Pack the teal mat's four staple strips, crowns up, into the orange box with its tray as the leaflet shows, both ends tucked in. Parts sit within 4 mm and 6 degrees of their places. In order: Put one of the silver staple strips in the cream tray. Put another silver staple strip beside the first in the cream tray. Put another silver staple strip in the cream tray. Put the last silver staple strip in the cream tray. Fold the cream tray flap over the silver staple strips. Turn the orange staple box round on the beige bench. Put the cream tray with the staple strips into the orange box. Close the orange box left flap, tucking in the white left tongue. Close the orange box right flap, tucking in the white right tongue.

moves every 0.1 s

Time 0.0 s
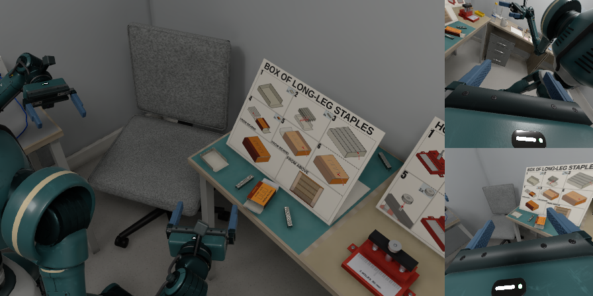C547 R493710397514518597599492487110e431746323 L396713469557521421424478439110e308742481

hold
hold
R500501502500500501500
R500501505501499502500
R501502509501498503500e506503505
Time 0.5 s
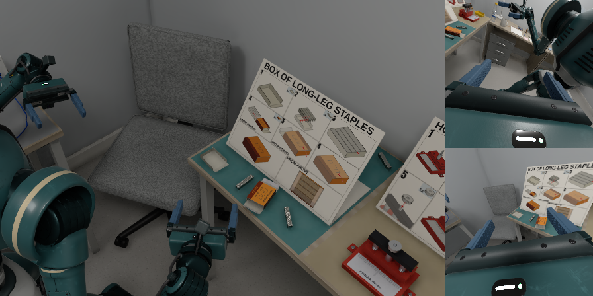C547 R493710398513518598599494488110e431747323 L396713469557521421424478439110e308742481

R501503513501498504500e509504507
R501504516501498505500e510505508
R500504519501497506500e512505509
R499504523501496507500e515505510
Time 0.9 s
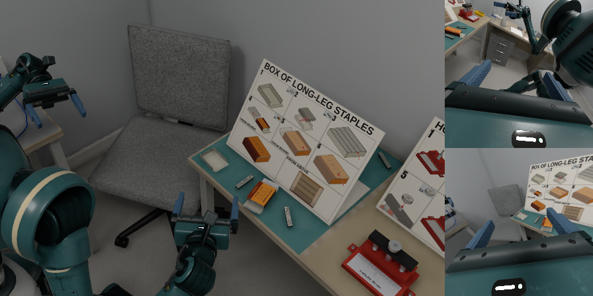C547 R494712406507517598600502492110e436749327 L396713469557521421424478439110e308742481

R498504527501495508500e517505512
R498504530500495508500e518505514
R496504533499495509500e520504516
R494505535499495509500e521504517
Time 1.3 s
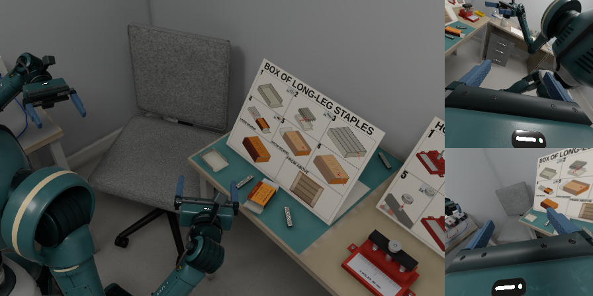C547 R492714420497517598599515500110e444751333 L396713469557521421424478439110e308741481

R492504538498494509500e522503518
R490504540497494509500e524502520
R487504541496494509500e525500521
R485504541495494509500e526498521
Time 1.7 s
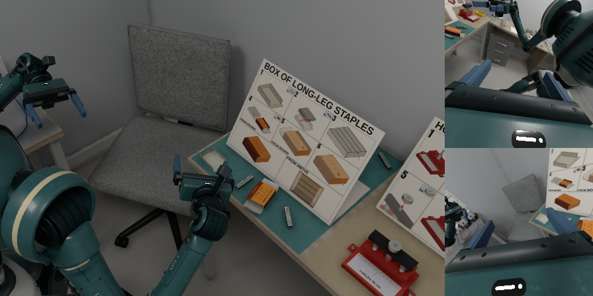C547 R487715437485521597595529508110e454752341 L396713469557521421424478439110e308742481

R484504541493494508500e527496522
R482505541492495507500e527494523
R481506540491495505500e527492522
R480508537490496504500
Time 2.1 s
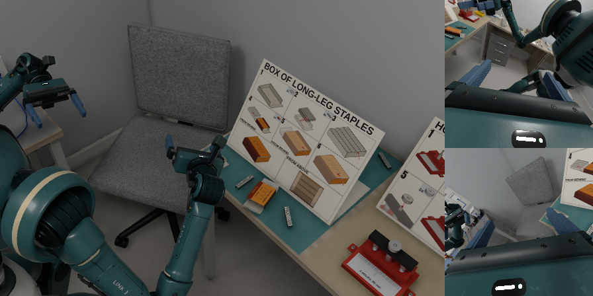C547 R479718455475531592591539512110e466749351 L396713469557521421424478439110e308742481

R481510535489498503500
R481511533488500502500e526485520
R483513529488501501500e526482518
R486516525488502500500e524481516
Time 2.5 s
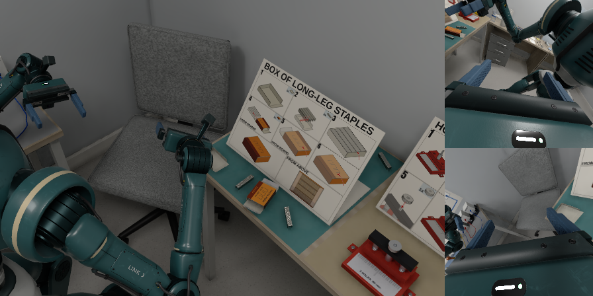C547 R471723469474546585590543505110e477742360 L396713469557521421424478439110e308742481

R490518522488504498500e523479516
R494519518488505497500e521477514
R499520515489507496500e520476512
R503521511490508495500e519476509
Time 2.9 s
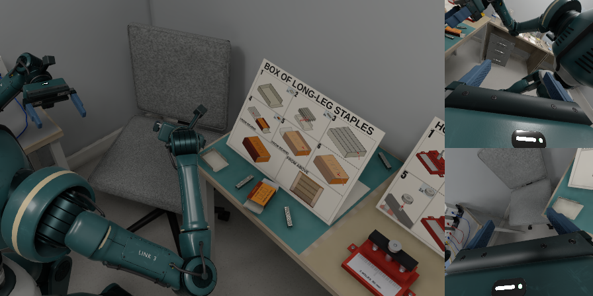C547 R469730476482559578592539492110e486733366 L396713469557521421424478439110e308741481

R508522507490509495500e517475507
R514522504491510494500e515475505
R518521501492512493500e514475504
R522520498493512493500e512476503
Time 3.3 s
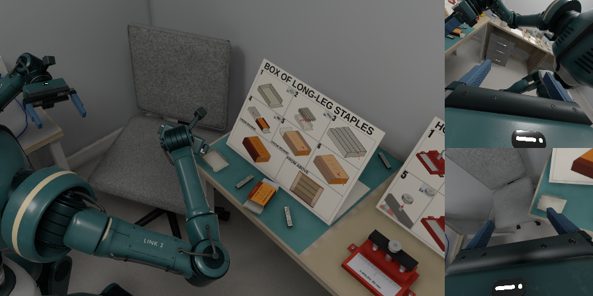C547 R475741478501572570592526471110e493722369 L396713469557521421424478439110e308742481

R525518496494512493500e511476500
R527516493495512494500e509477498
R529515490496512494500e508478496
R531514488497512493500e507479495
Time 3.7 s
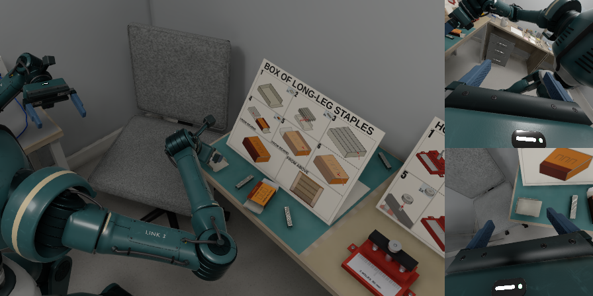C547 R487748475520575563587515453110e497712368 L396713469557521421424478439110e308741481

R530511487498512493500e505482495
R530509486498512494500e504484495
R529509485499511494500e503486494
R527508486499509495500e503486494
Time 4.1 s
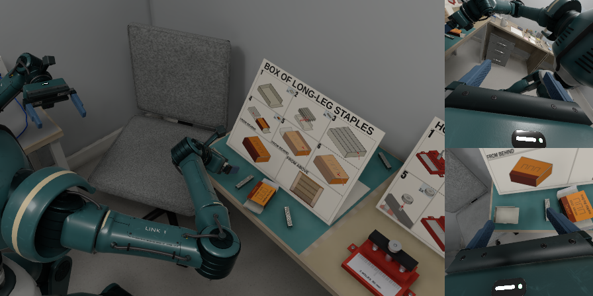C547 R500753469537574556579506439110e499705366 L396713469557521421424478439110e308742481

R525506485499509496500e502488494
R523504486500508496500e501490495
R520504487500507496500e501491494
R518503488500506497500e501491495
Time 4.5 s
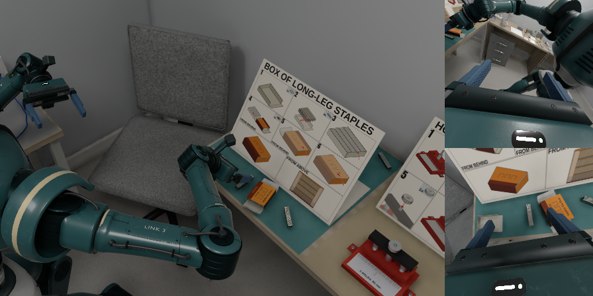C547 R508754464547572552573502431110e500701363 L396713469557521421424478439110e308741481

R515502489500505497500e500495496
R512502491501504498500e500495496
R508502493500503499500
R506500496500502499500
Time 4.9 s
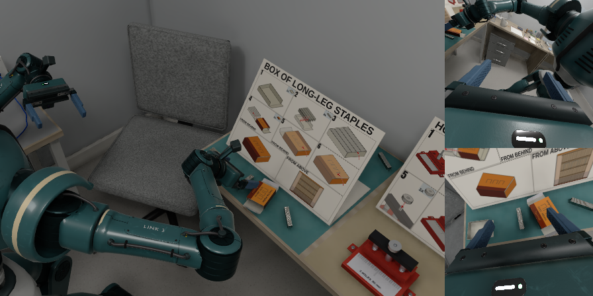C547 R514755460552570549568500427110e500698361 L396713469557521421424478439110e308742481

R503501498500501499500
R501501499
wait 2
R500501501500500500493
R501503501500500500479
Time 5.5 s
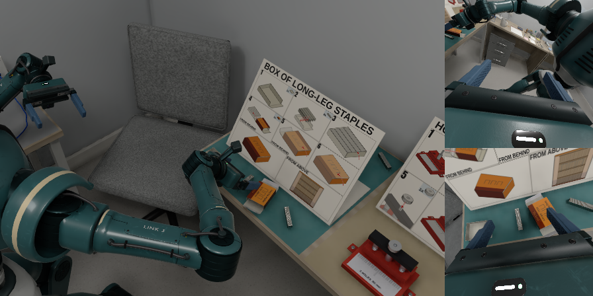C547 R515756460553569548568500426110e500698361 L396713469557521421424478439110e308742481

R501505502
R501506503500500500473
R502507503
R502508503500500500475
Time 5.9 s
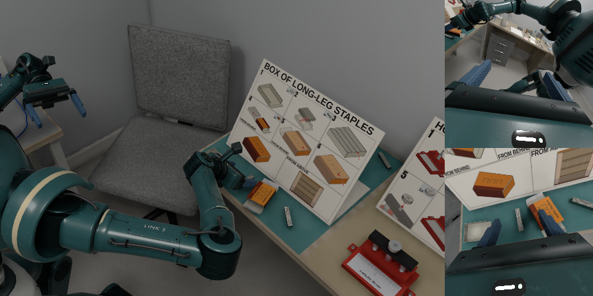C547 R515758461553570548567500426074e500700362 L396713469557521421424478439110e308742481

R502508503
R502508504500499500476
R502508504
R501508503500499500478
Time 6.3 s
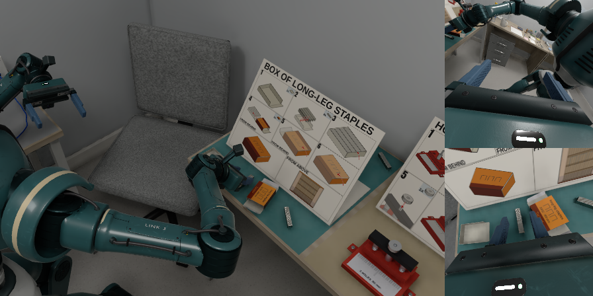C547 R516762462553570549568500427041e500701364 L396713469557521421424478439110e308742481

R502509503
R503511504500500500489
R504514505
R504514504
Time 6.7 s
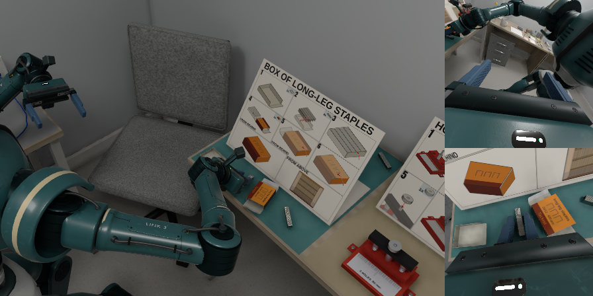C547 R517766464552570549568500427022e500703366 L396713469557521421424478439110e308742481

R503509502
hold
hold
hold
R500500500500500500486
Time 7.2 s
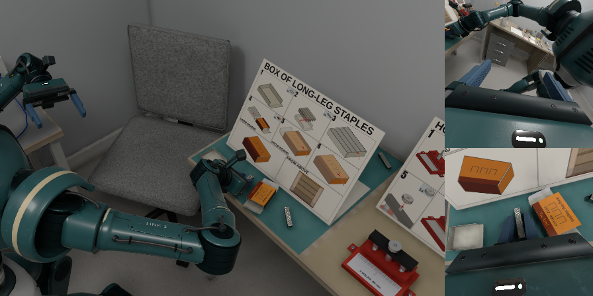C547 R518769465552570549568500427022e499704367 L396713469557521421424478439110e308742481

hold
hold
hold
R499494500500499500500
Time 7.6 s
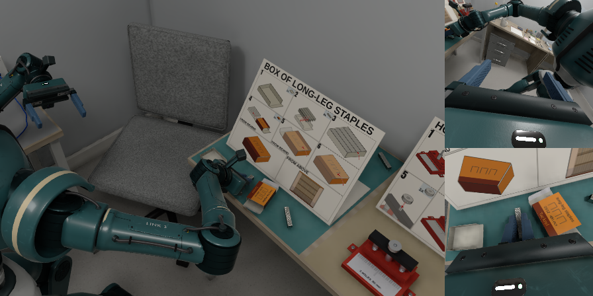C547 R518769465552570549568500427012e499704367 L396713469557521421424478439110e308742481

R498483500500498500496
R497478502500494500500e502487492
R495483505500488500500
R495491507500483500500
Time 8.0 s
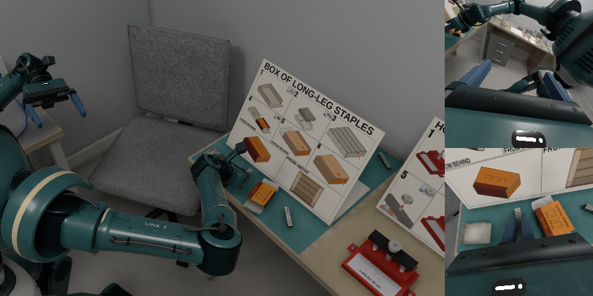C547 R516762466548570554575500434012e500700364 L396713469557521421424478439110e308742481

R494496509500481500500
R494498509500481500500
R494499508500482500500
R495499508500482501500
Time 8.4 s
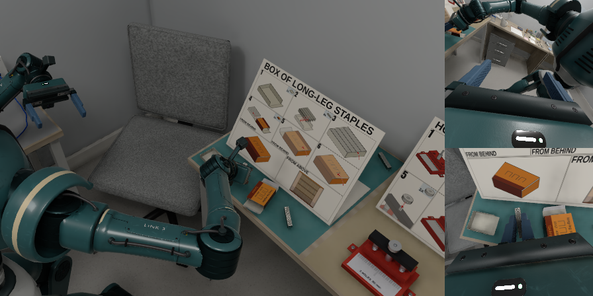C547 R514761469533570564589500454012e500698362 L396713469557521421424478439110e308742481

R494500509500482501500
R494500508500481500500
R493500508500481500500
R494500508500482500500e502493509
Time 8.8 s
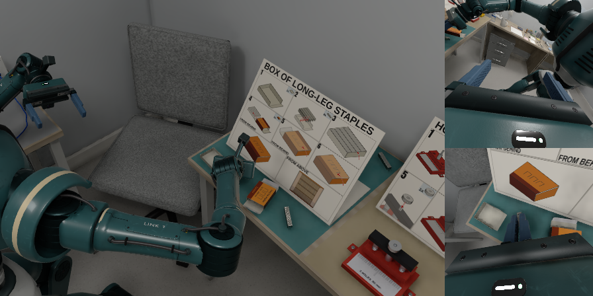C547 R512760472514570570598500480005e500696363 L396713469557521421424478439110e308742481

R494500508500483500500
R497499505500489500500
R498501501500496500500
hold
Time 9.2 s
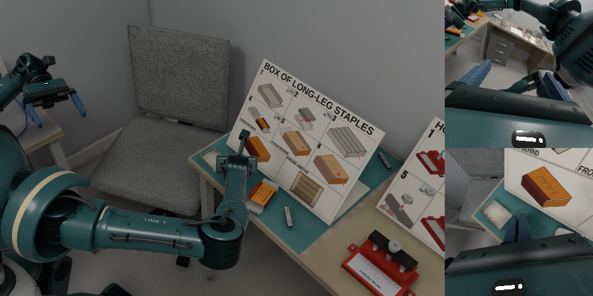C547 R510760475500570572600500499005e501695365 L396713469557521421424478439110e308742481

hold
R500500497501502500506
R501500493501504500520
R501500488502505500500
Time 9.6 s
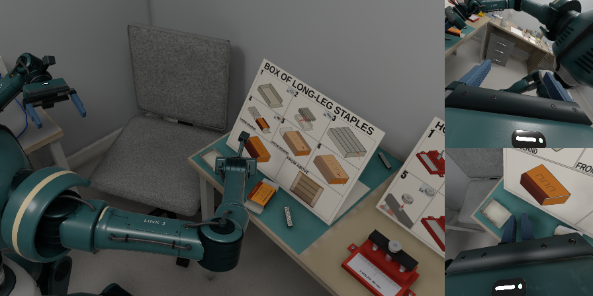C547 R510760474502569572600500497012e501695363 L396713469557521421424478439110e308742481

R501499486503507499521
R500500485503508499500
R501499486503507500508
R501500490503505500500
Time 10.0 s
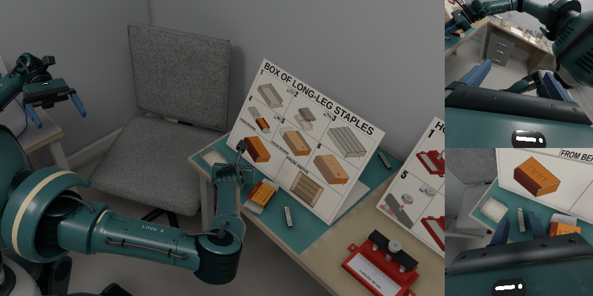C547 R510760467511566575599500486042e499694357 L396713469557521421424478439110e308742481

R500499494502504500500
R500500497
R500500499
hold
hold
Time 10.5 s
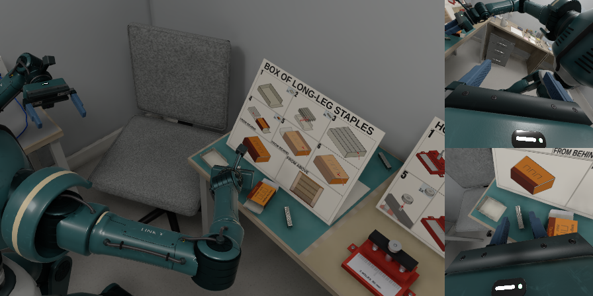C547 R510760466513564575598500483042e499695355 L396713469557521421424478439110e308742481

hold
R500503503500499500494
R500507507500499500483
R501512511500498500500
R501515513500498500480
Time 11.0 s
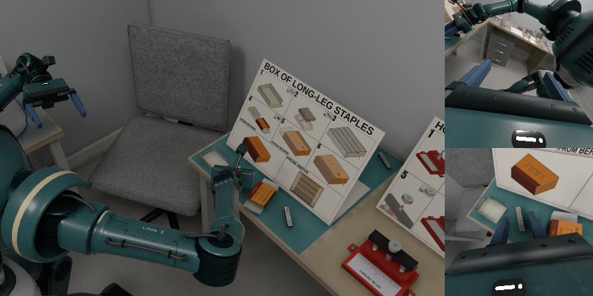C547 R511763468512564576599500484042e500696358 L396713469557521421424478439110e308742481

R501516511
R501515507
R501509503
R500503501
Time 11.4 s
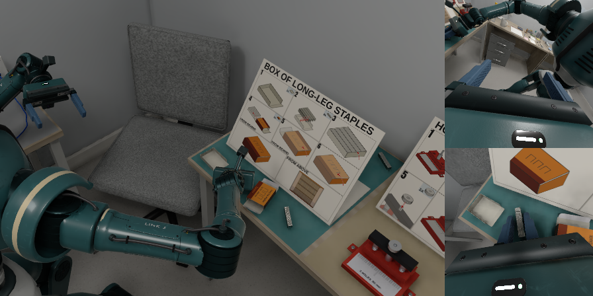C547 R511769472511564576599500485022e500699363 L396713469557521421424478439110e308742481

hold
hold
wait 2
R500500500500500500485
hold
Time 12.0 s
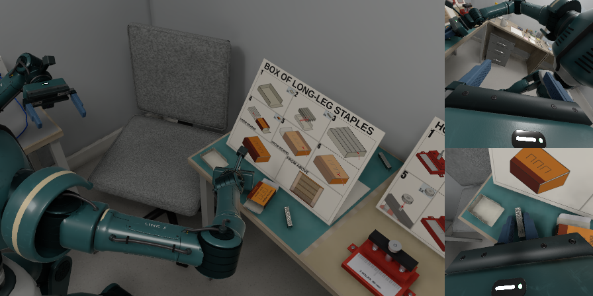C547 R511769472511564576599500485017e500699363 L396713469557521421424478439110e308742481

hold
hold
R500493500500499500500
R499481499500498500500
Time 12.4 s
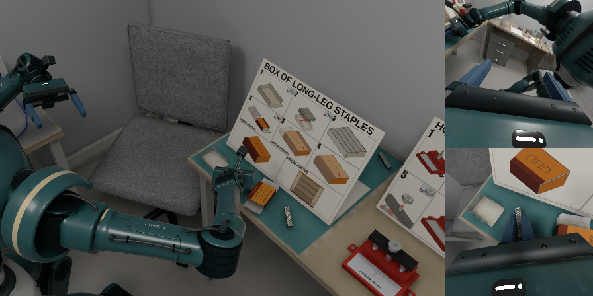C547 R511768472511564576599500486012e500699362 L396713469557521421424478439110e308742481

R498478500500495500500
R497486503500490500500
R496492506500487500500
R496495508500485500500
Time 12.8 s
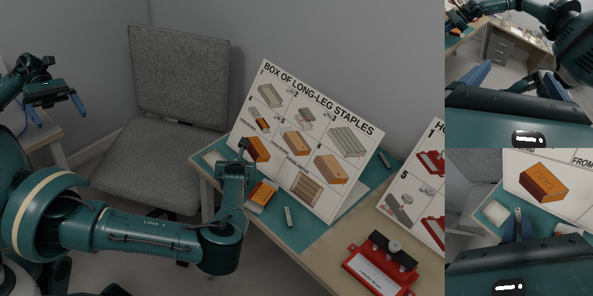C547 R510761473501564576600500498012e500694362 L396713469557521421424478439110e308742481

R494497508500484500500
R494499509500482500500
R494500509500481500500
R493500509500481500500
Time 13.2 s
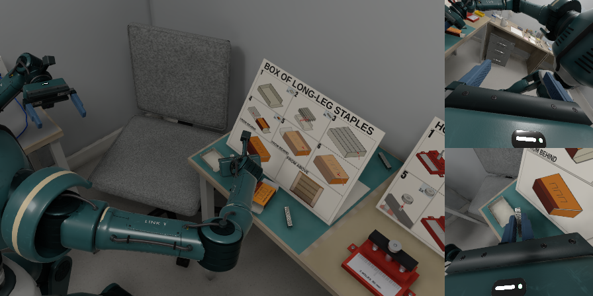C547 R507760476482565574597500524012e500699367 L396713469557521421424478439110e308742481

R493500509501481500500
R494501509501481500500
R494503509500481500500
R495504507500483499500
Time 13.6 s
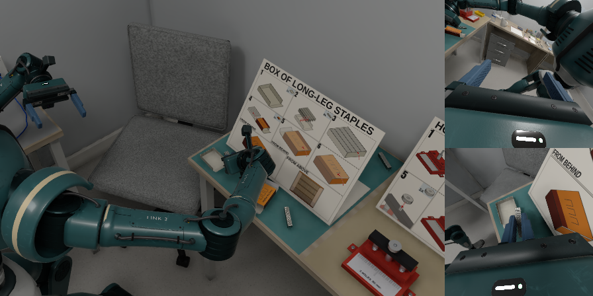C547 R505761480461564566587500550012e500704376 L396713469557521421424478439110e308742481

R496504506500487499500
R498502504500492500500
R499500502
hold
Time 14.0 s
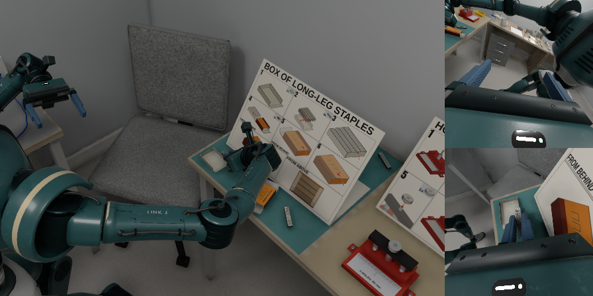C547 R503762482453564561579500561012e499706383 L396713469557521421424478439110e308742481

hold
hold
R491501508499499500500
R482502515
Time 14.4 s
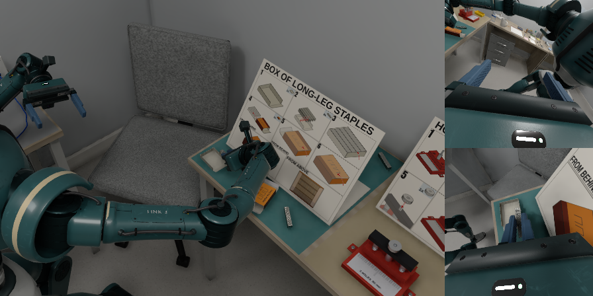C547 R501762484452564560579500562012e498706383 L396713469557521421424478439110e308742481

R479506518500498500500
R483509515
R490510510
R497509505
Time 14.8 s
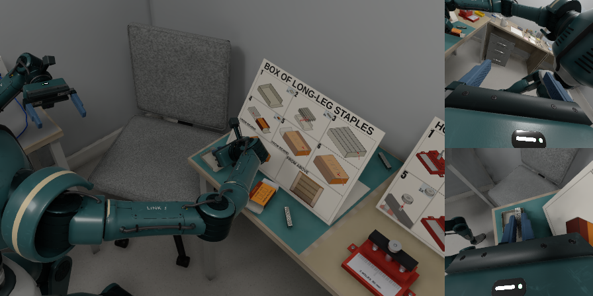C547 R495765489452564559578500563012e497708388 L396713469557521421424478439110e308742481

R500506503
R501502504
R501501503
R500501501500500500510
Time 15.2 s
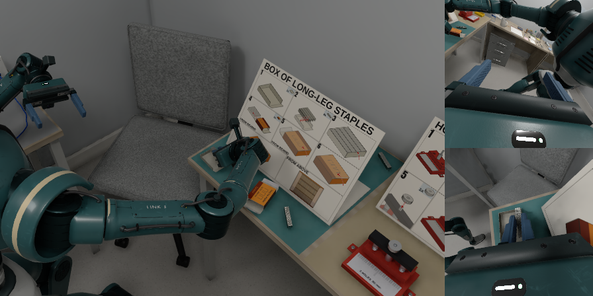C547 R495767491452564560578500563012e496709390 L396713469557521421424478439110e308742481

R499501500500500500504
hold
hold
hold
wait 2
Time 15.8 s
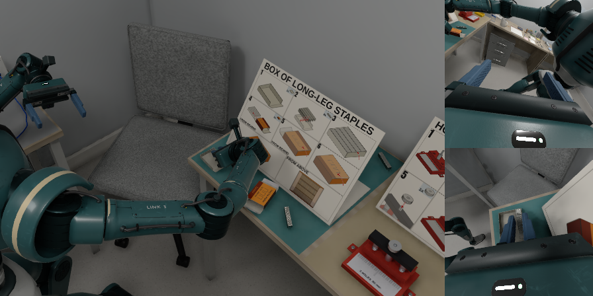C547 R495767491452564560578500563016e496709390 L396713469557521421424478439110e308742481

R503490497500501500508
R506481492500502500519
R516483480501505500500
R525492468501508500525
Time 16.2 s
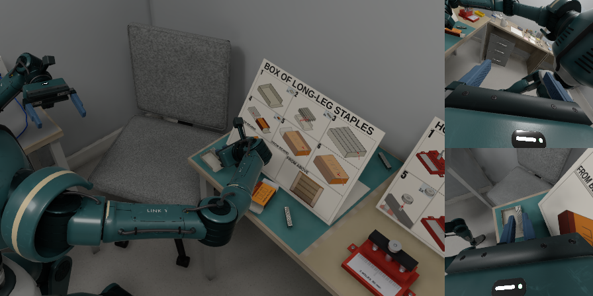C547 R500761485455564563581499558019e498706384 L396713469557521421424478439110e308742481

R531496462501510501500e506489462
R531496461501511501519
R531497461501511501500
R531499461501510500500
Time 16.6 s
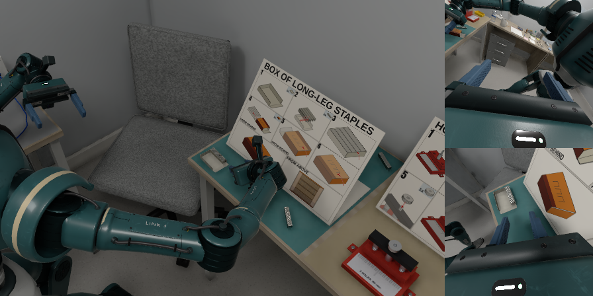C547 R513760468465563570590500545042e500702368 L396713469557521421424478439110e308742481

R531500461501510500500
R531500462501511501500
R531499461501511501500
R532499461501510500500
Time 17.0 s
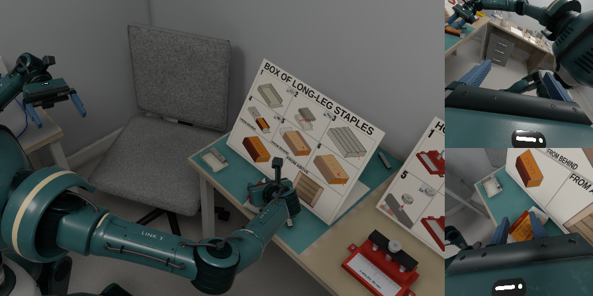C547 R527760451476561576595500530042e498699355 L396713469557521421424478439110e308742481

R532500461501510500500
R531500461501511500500
R530500461501511500500
R529499464501510500500
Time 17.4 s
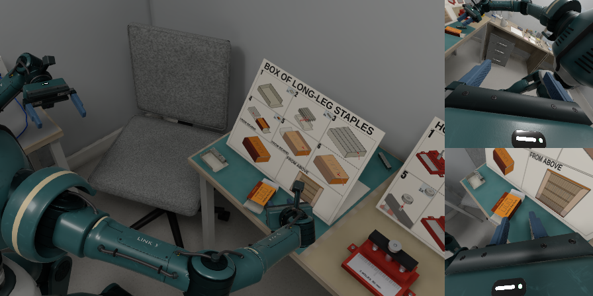C547 R541760435489560579599500514042e496695346 L396713469557521421424478439110e308742481

R523500471501507500500
R516500480501505500500
R508500490500503500500
hold
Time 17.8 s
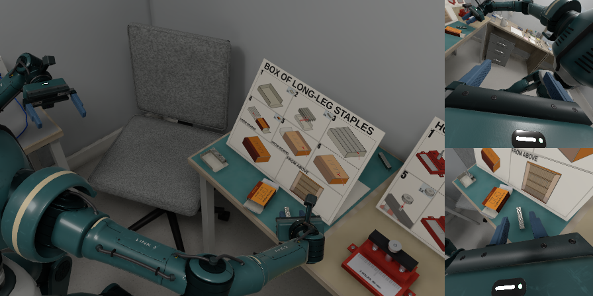C547 R547760428494559580600500507042e495694343 L396713469557521421424478439110e308742481

R500500500
R500500500
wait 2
R499504504500499500493
R499508508500499500483
R499513512500499500500
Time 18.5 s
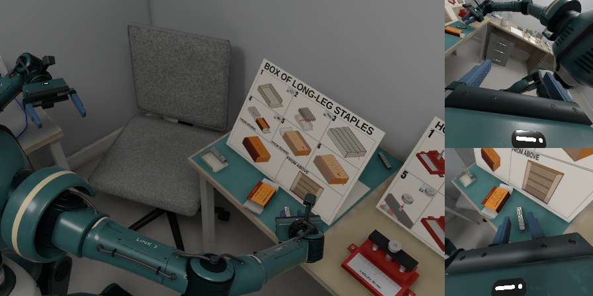C547 R546761429493559580600500508031e496695345 L396713469557521421424478439110e308742481

R499516514500499500491
R499516512500499500500
R499515508
R499509504
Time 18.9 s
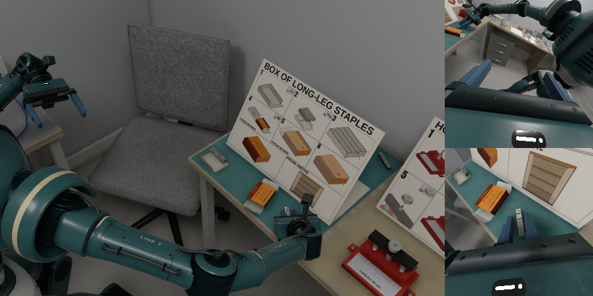C547 R546767434492559580600500510022e497700350 L396713469557521421424478439110e308742481

hold
hold
R501500499500500500485
hold
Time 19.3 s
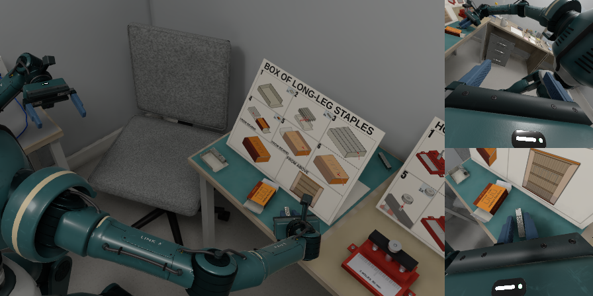C547 R546769434492559580600500510022e497700350 L396713469557521421424478439110e308742481

R500500500
hold
R500498500
R500489499
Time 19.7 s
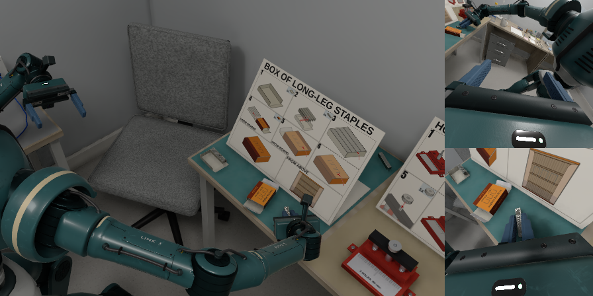C547 R546769434492559580600500510012e497700350 L396713469557521421424478439110e308742481

R497480501500499500500
R486480512500495500500
R475486525500491500500
R469493533500489500500
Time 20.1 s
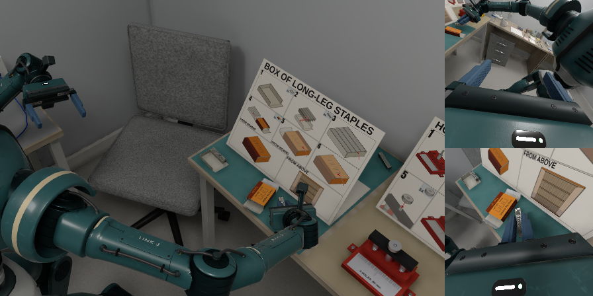C547 R542762438488559580599500515012e497697349 L396713469557521421424478439110e308742481

R467497534500488500500e505503516
R466498534500487500500
R466499534500487501500
R467501534500488501500
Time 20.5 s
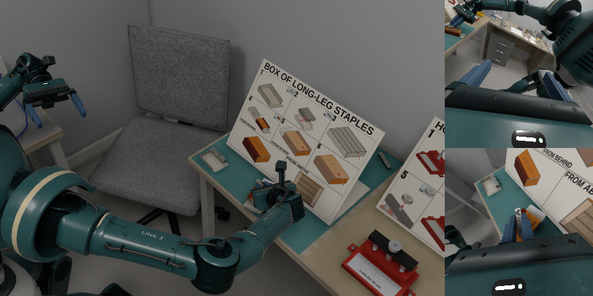C547 R526760454472559575594500535012e499699356 L396713469557521421424478439110e308741481

R467501534500488500500
R466501535500488500500
R467502534500488500500
R468503533500488500500
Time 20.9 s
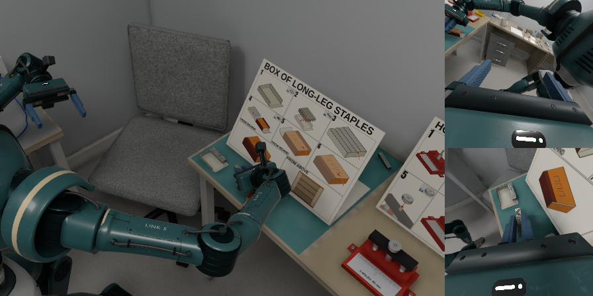C547 R511761468459559569586500551012e500703367 L396713469557521421424478439110e308741481

R470503531500489500500e500505531
R476503524500491500500
R483502517500494500500
R491502508500497500500
